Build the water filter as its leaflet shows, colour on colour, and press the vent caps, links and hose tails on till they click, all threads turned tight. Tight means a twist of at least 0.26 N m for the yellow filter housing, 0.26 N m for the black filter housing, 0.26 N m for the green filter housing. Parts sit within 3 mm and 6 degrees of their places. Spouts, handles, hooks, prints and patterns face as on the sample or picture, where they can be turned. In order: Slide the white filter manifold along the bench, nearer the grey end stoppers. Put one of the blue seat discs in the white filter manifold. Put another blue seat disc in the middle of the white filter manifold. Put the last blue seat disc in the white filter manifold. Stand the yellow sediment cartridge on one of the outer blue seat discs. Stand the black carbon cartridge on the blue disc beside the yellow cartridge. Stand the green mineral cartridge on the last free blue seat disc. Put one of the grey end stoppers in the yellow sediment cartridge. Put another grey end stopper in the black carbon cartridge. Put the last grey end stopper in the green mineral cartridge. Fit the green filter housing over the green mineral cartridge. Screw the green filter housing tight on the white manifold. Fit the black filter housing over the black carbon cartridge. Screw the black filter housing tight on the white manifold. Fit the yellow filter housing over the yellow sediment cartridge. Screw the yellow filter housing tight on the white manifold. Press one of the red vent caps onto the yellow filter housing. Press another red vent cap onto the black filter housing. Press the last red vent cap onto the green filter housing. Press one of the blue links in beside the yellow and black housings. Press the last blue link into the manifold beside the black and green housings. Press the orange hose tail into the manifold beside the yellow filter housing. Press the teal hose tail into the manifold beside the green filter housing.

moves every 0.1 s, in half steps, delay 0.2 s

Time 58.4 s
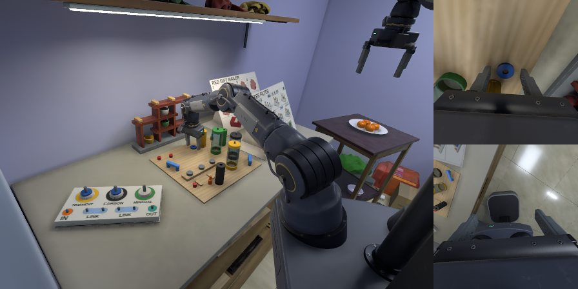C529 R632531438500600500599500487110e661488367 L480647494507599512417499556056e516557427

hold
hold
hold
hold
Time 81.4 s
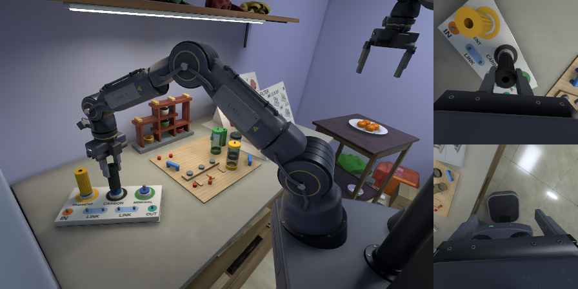C529 R632531438500600500599500487110e661489367 L421619398500600500547500589035e487523379

L502530499
L503520498
L503516498
L502510499
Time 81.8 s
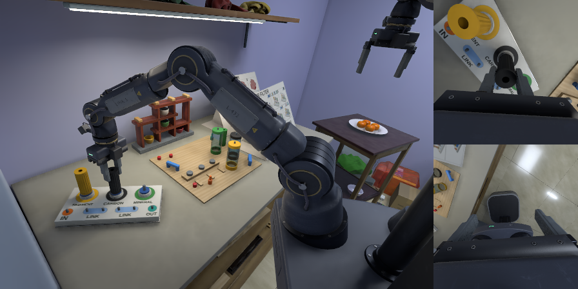C529 R633531438500600500599500487110e661488367 L421623398500600500546500589035e486526380

L502504499
L502502499
L503500498
hold
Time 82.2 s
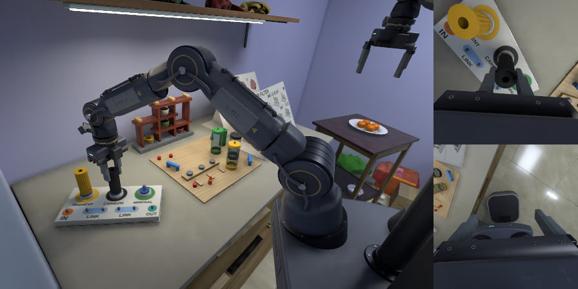C529 R632531438500600500599500487110e661489367 L421623398500600500546500589035e486526380

hold
L502500499500500500523
hold
hold
hold
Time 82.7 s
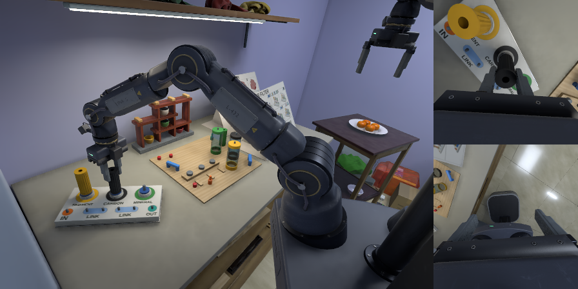C529 R632531438500600500599500487110e661489367 L421623398500600500546500589035e486525380

hold
hold
L502488496
L502472496
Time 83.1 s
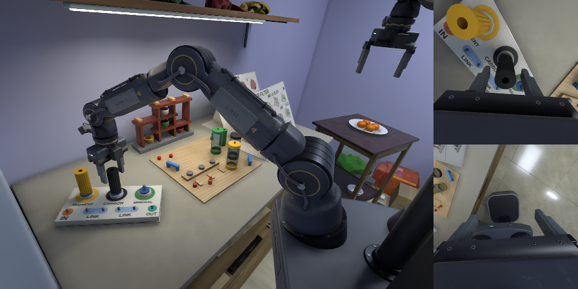C529 R632531438500600500599500487110e661489367 L421623399500600500546500589058e486525380

L504458499
L508450504
L518452516501502502500
L535456537501506502500
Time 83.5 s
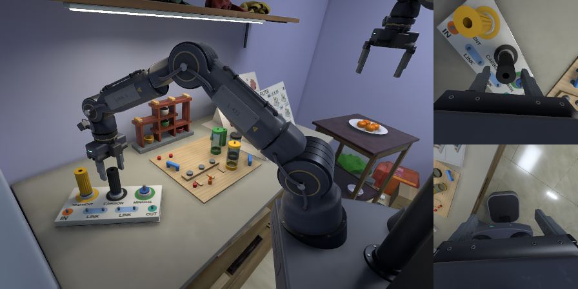C529 R632531438500600500599500487110e661489367 L421618398500600500546500589058e488523379

L555462559501508502500
L573468579501512502500
L583476589501512502500
L587482596502514503500
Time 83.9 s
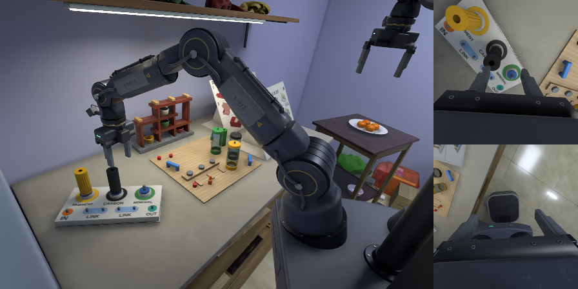C529 R632531438500600500599500487110e661489367 L427610406499600500550500587058e494516381

L587486596502514503500
L590490596504514502500
L588492593503512501500
L587496596501514502500
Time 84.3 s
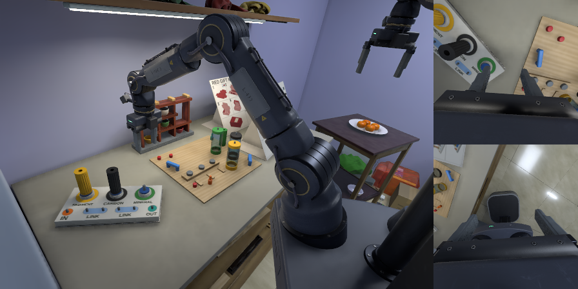C529 R632531438500600500599500487110e661489367 L447606429497600502559500581058e505508386

L587496596502514503500
L587498596504514502500
L589498594504514502500
L587498596502514503500
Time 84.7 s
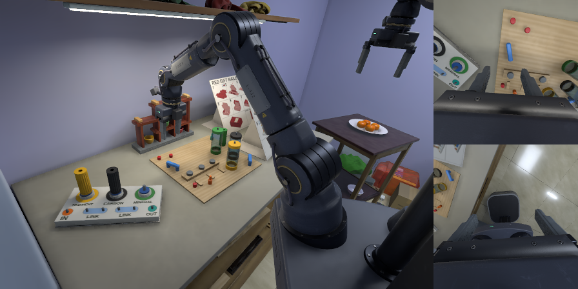C529 R632531438500600500599500487110e661489367 L463605446495600503566500576058e509508391

L591498598504514502500
L587498596504512502500
L586498594504512502500
L587500596504514502500
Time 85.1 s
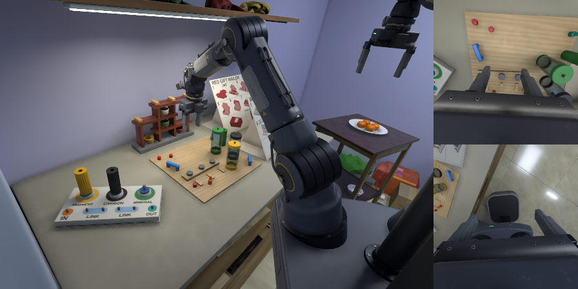C529 R632531438500600500599500487110e661489367 L481605467494600506573500568058e516510401

L589506594504514502500
L585512592504514502500
L579520584504512502500
L572532577503510501500
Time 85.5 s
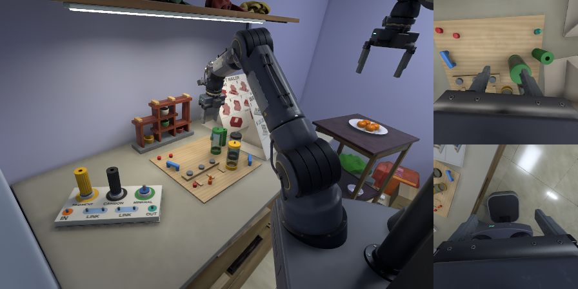C529 R632531438500600500599500487110e661488367 L499606488493599509579500561058e523517413

L554542558503508501500
L539548539503506501500
L519542521
L509532506501502502500
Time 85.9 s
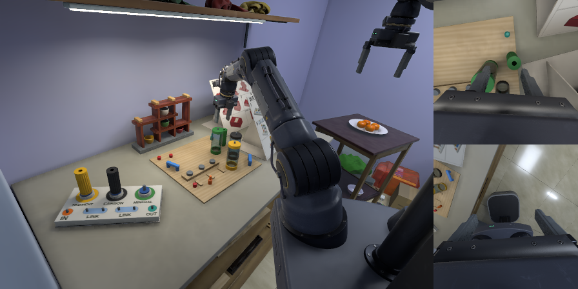C529 R632531438500600500599500487110e661488367 L514613504493599511584500555058e531530424

L503520501
hold
hold
hold
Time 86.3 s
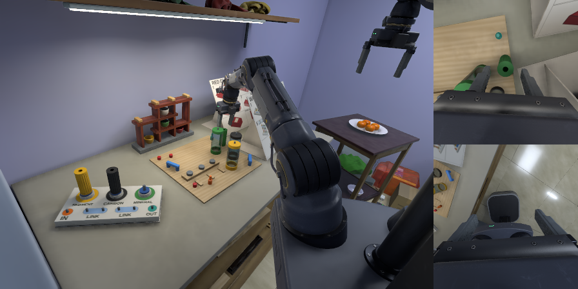C529 R632531438500600500599500487110e661488367 L517620507493599511585500553058e532535427

hold
L502512496
L502526496
L501542494
L501544497
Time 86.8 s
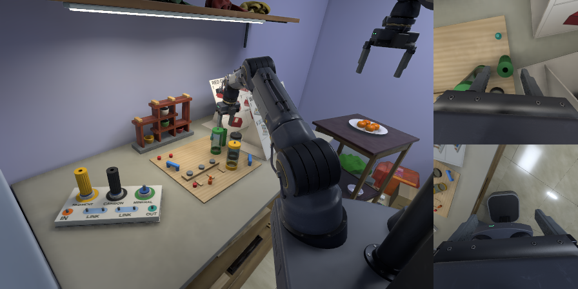C529 R632531438500600500599500487110e661488367 L517622507493599511585500553058e532536428

L501536497
L502522499502500499500
L501510497
hold
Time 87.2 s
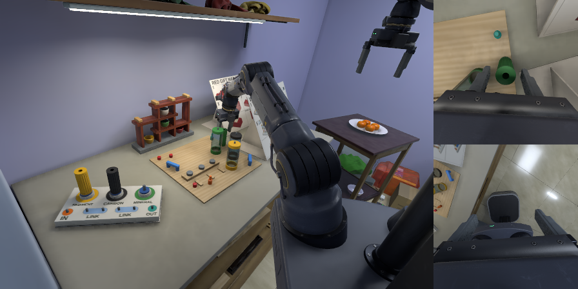C529 R632531438500600500599500487110e661488367 L517630507493599511585500553058e532540429

hold
hold
L502496499500500500467
hold
hold
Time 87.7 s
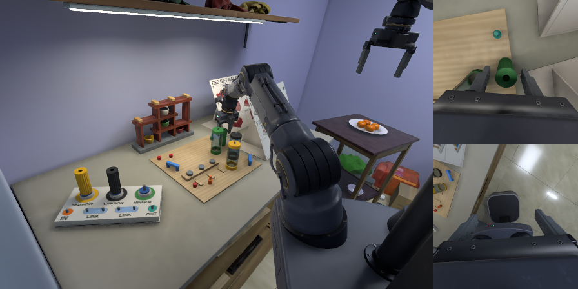C529 R632531438500600500599500487110e661488367 L517632507493599512585499553058e532540429

L501498497
hold
hold
hold
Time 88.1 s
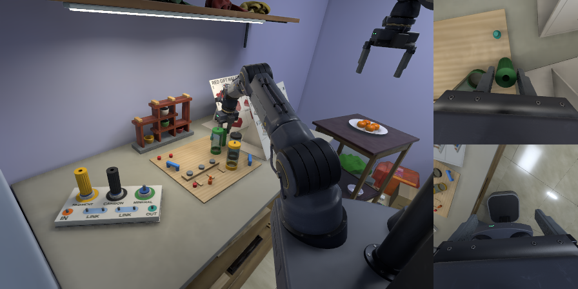C529 R632531438500600500599500487110e661488367 L517631507493599512585499553036e532540429

hold
L501488497
L501470497
L501444497
L500416493
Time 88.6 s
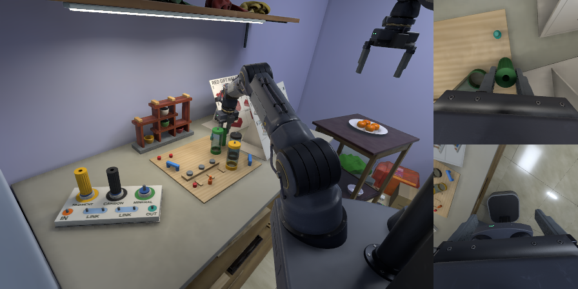C529 R632531438500600500599500487110e661488367 L517630507493599512585499553035e532540429

L497394488
L492380481
L482378471
L476386461
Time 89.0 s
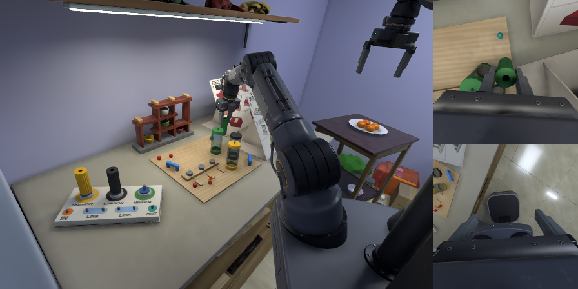C529 R632531438500600500599500487110e661488367 L516612506493599512585499553035e532531425

L468406449e477444453
L461430439
L452456426
L445478416
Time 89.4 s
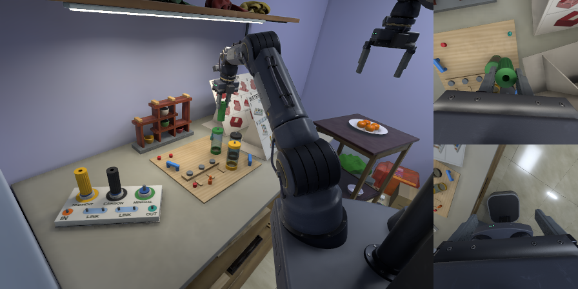C529 R632531438500600500599500487110e661489367 L509589496493599512585499553035e528515413

L436500406
L430516398
L431528395
L429530393
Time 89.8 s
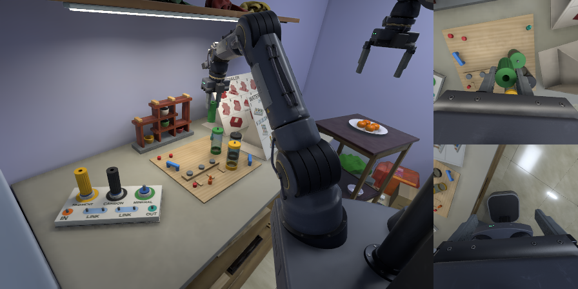C529 R632531438500600500599500487110e661489367 L498588480493599512585499553035e523507402

L429530393
L429530393
L429530393498500501500
L431530395
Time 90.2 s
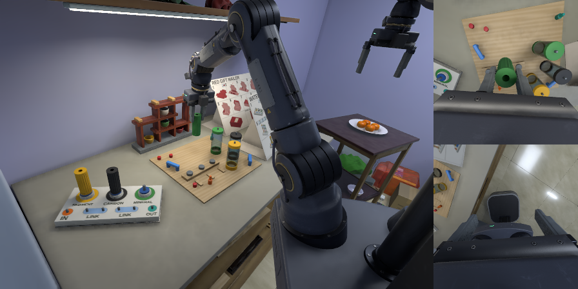C529 R632531438500600500599500487110e661489367 L480596455493599512585499553035e516500386

L432530396
L428532392
L429532393
L432532396
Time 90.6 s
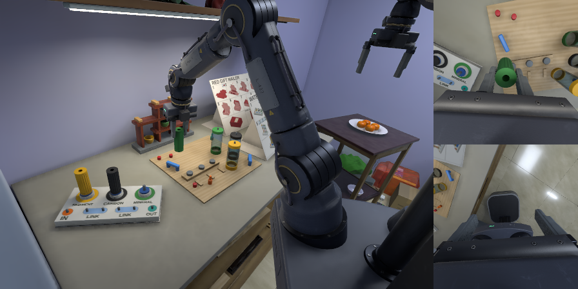C529 R632531438500600500599500487110e661489367 L467602436493599512585500553035e514499380

L432532401
L441530410
L451526425
L459524436
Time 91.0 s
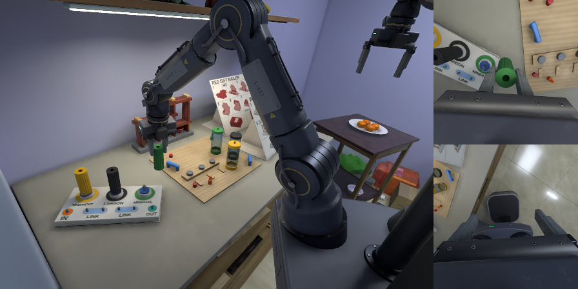C529 R632531438500600500599500487110e661489367 L453609415493599512585500553035e508501375

L470520453
L481514469
L491508484
hold
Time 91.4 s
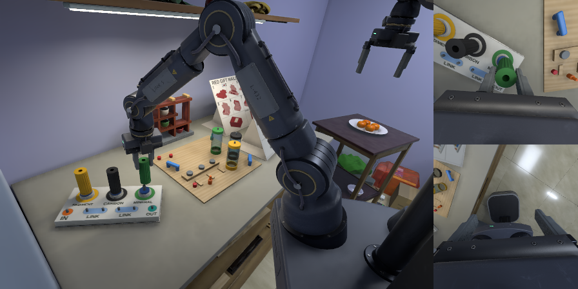C529 R632531438500600500599500487110e661489367 L445614403493599511585500553035e503504373

hold
hold
L502504499
L502508499
L503512498
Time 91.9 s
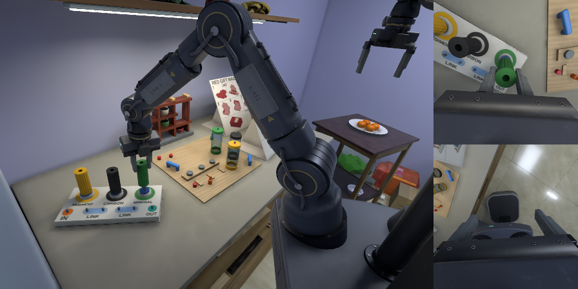C529 R632531438500600500599500487110e661489367 L444615402493599511585500553035e502505373

L503514498
L503520498
L502526499
L502532499
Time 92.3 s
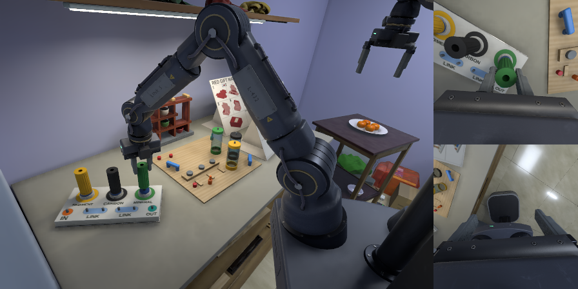C529 R632531438500600500599500487110e661489367 L444618402493599511585500553035e501506374

L502534499
L502530499
L502524499
L502520499
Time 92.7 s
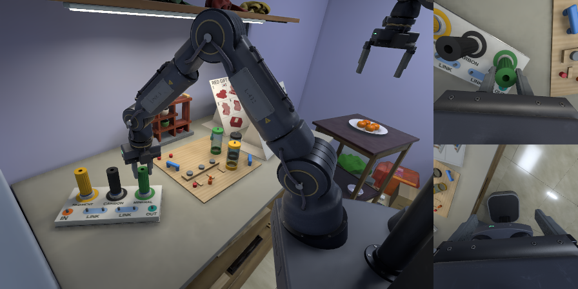C529 R632531438500600500599500487110e661489367 L444622402493599511585500553035e499508375

L502514499
L502508499
L502504499
hold
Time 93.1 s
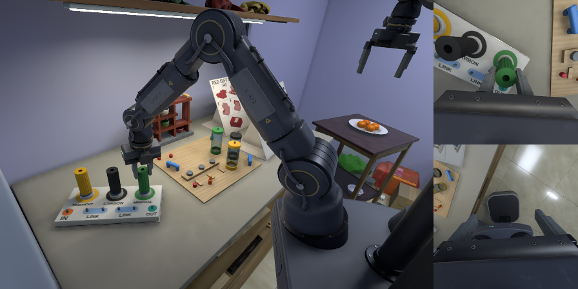C529 R633531438500600500599500487110e661489367 L444622402493599511585500553035e499508375

hold
L502504499500500500513
hold
hold
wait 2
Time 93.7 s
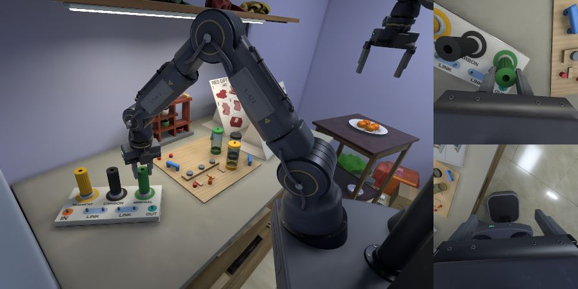C529 R632531438500600500599500487110e661489367 L444622402493599511585500553035e499508375

hold
L502494496
L502480496
L502462499
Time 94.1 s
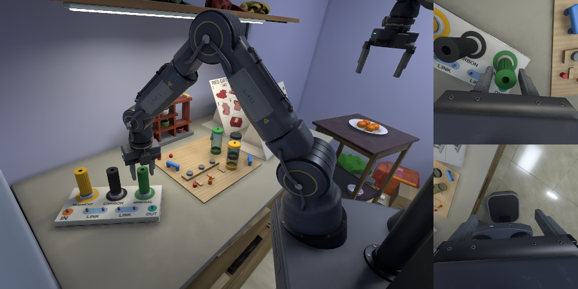C529 R632531438500600500599500487110e661489367 L444623402493599511585500553048e499508375

L504444502500498500500
L508436504
L518442512501494502500
L530460523504490502500
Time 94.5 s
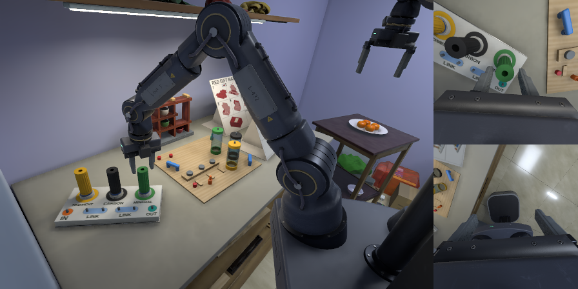C529 R632531438500600500599500487110e661489367 L445613403493599511584500554048e503503373

L547484541504486502500
L560502556504482502500
L572524567502478503500
L580540571503476505500
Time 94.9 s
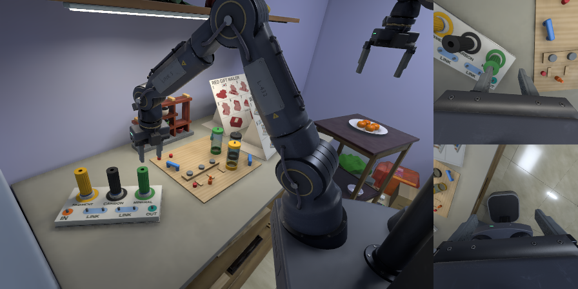C529 R632531438500600500599500487110e661489367 L453609411490599513578500562048e510499373

L586554577505474504500
L582556575505474504500
L581560573505474504500
L580558571505476504500
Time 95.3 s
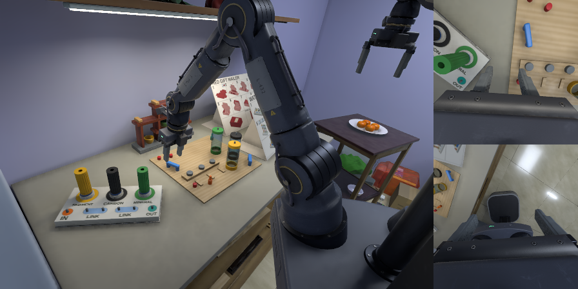C529 R632531438500600500599500487110e661489367 L468618425486598513568500574048e512500380

L573554564503478505500
L564546555503480505500
L552538544503484505500
L542530537502486503500
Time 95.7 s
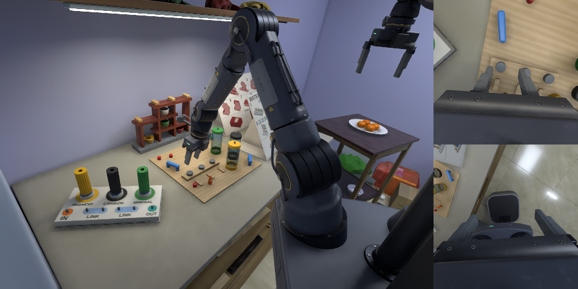C529 R632531438500600500599500487110e661489367 L485631441480597512553501585048e523507402

L530520526501490502500
L520512515501494502500
L511506505
hold
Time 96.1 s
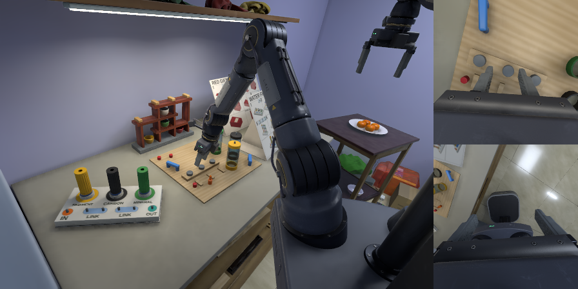C529 R632531438500600500599500487110e661489367 L491636447477597511547501588048e529511409

L501498497
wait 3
L500498500
hold
hold
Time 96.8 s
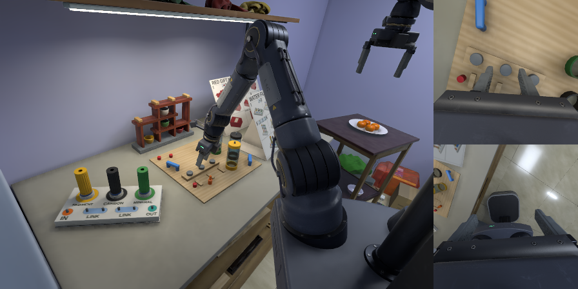C529 R632531438500600500599500487110e661489367 L492637447477597511546501589048e531511411

hold
L501514497502500499500
L501526497
L501528497
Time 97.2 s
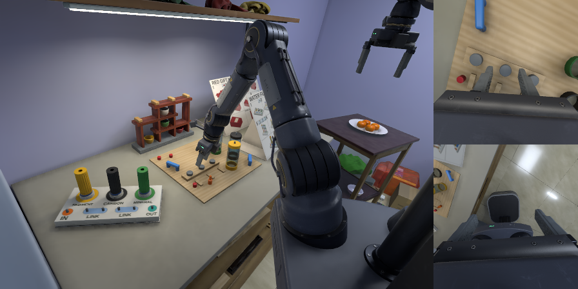C529 R632531438500600500599500487110e661489367 L492638448477597512547500589048e530512411

L503520501
L503512498
hold
hold
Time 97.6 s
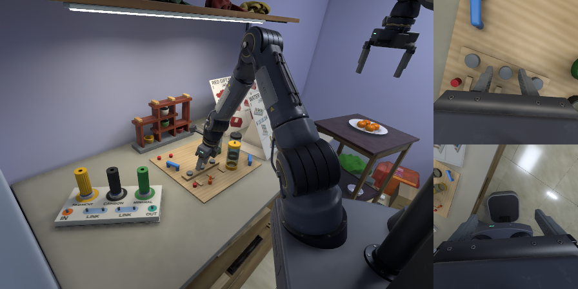C529 R632531438500600500599500487110e661489367 L492642448477597512547500589048e529515414

hold
L501498497500500500467
hold
hold
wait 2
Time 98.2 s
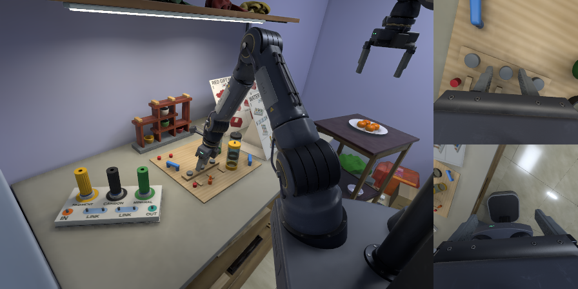C529 R632531438500600500599500487110e661489367 L492643447477597512546500589048e529516414

hold
L502498499
hold
L502488499
L502470499
